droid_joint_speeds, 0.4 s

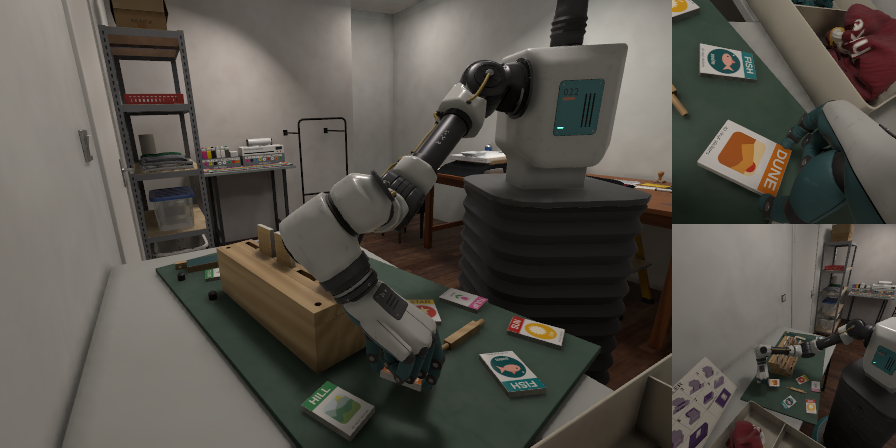R joints 32 38 73 70 -102 -64, 470 -406 64, -13 2 -99, 41 91 -3, 34, tips 15 12 124, 15 77 125, 6 43 66, -9 41 58, -21 41 53. Torso joints 395. Base. Camera 859 -461 387, -96 -6 -29, -6 100 -4

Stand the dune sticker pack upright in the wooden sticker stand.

[0.04, -0.39, 0.83, -1.01, 0.18, 0.24, 0.80, 0.000, 0.000, 0.000, 0.000, 0.000, 0.000, 0.000, 0.003, -0.005, -0.001, 0.005, -0.003, -0.001, 0.002, -0.004, 0.000, 0.000, 0.000, 0.000]
